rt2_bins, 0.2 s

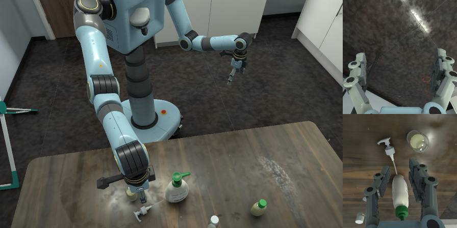R 568 -581 853, -5 4 -100, -79 61 6, 34. L 500 241 711, 0 0 -100, 0 100 0, 104. Camera 835 -767 1571, -40 52 -75, 81 59 -2

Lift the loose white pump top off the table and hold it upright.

0 136 131 111 125 124 145 173 128 128 128 128 128 128 0
